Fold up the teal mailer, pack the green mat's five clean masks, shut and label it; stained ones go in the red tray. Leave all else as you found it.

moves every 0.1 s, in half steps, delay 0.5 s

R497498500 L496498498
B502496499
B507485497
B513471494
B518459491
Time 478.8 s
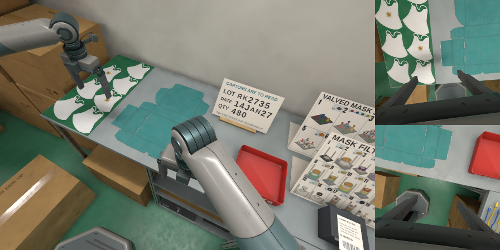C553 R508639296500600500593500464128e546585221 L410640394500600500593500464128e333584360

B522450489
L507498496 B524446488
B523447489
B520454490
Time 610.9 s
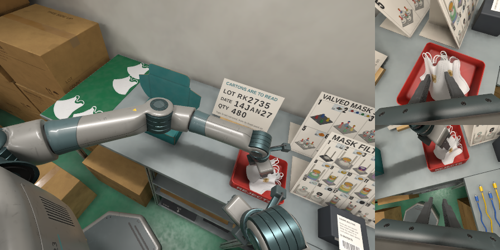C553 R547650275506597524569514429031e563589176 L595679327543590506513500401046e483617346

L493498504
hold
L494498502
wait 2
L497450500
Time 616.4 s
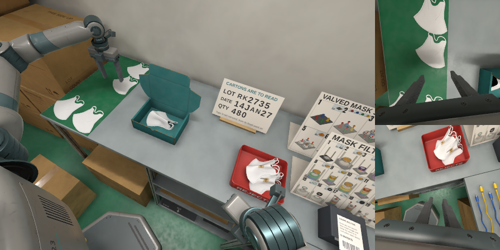C553 R546650275506597524569514429031e563588176 L414661448502600500597498475085e343607399

hold
hold
L503532500503500500500
L504566502
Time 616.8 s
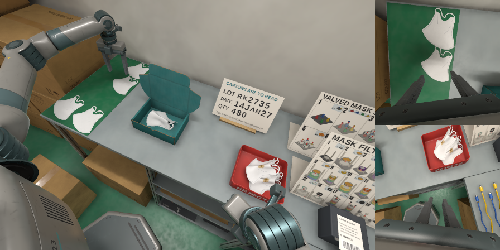C553 R546650275506597524569514429031e563588176 L415662460500600499598500481085e353607403

L504596502
L504604502502500499500
L504598502
L502584499
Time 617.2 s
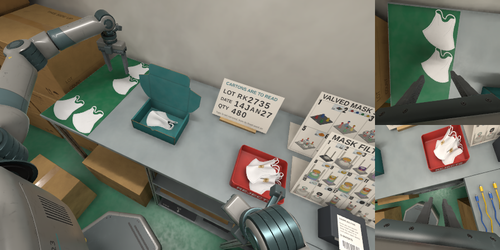C553 R546650275506597524569514429031e563588176 L416663461500600500598500482085e354607403

L500562497
L499544496
L499524496
L499512496500500500487
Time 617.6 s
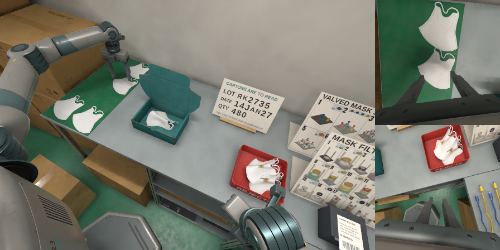C553 R546650275506597524569514429031e563588176 L416678462500600500598500482085e354611403

L498510494
L498510494500500500490
L498510494500500500490
L496510493500500500490
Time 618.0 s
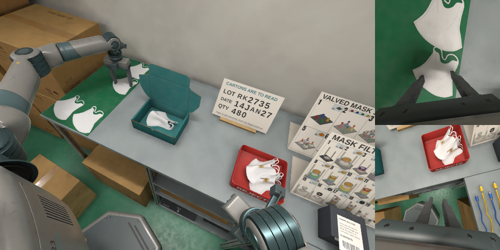C553 R546650275506597524569514429031e563588176 L416686462500600500598500482085e354614403

L496510493500500500490
L498512491500500500490
L496512493500500500490
L496512493500500500490
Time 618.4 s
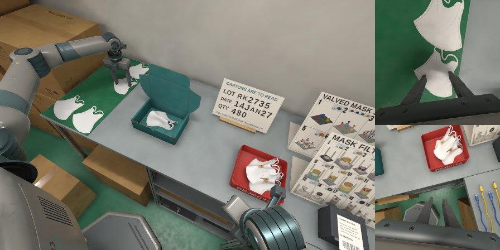C553 R546650275506597524569514429031e563588176 L416686461500600501598500482064e354614403

L496512493498500501490
L496512493498500501490
L496512493498500501490
L496512493500500500490
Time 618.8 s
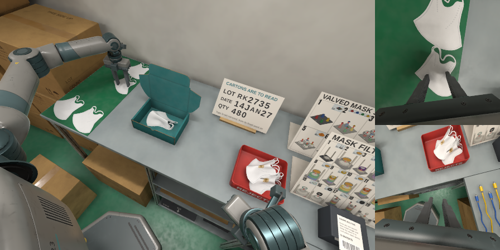C553 R546650275506597524569514429031e563588176 L417686461500600501598500482046e353614403

L496512493500500500490
L498510494498500501490
L501498494497500500491
L501480494497500500491
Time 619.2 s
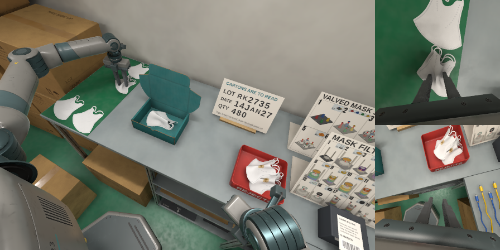C553 R546650275506597524569514429031e563588176 L416686460500600501598500482028e353614403

L502446496499500498495e497480500
L500410497e497470500
L499380496
L499370496500500500495
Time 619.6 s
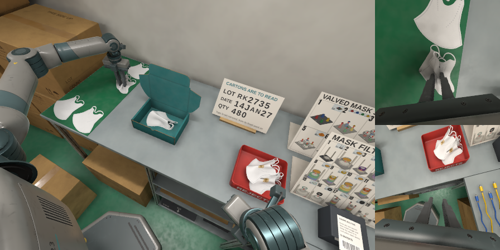C553 R546650275506597524569514429031e563588176 L416686460500600501598501482011e352614402

L499400496
L499440498
L499476498
hold
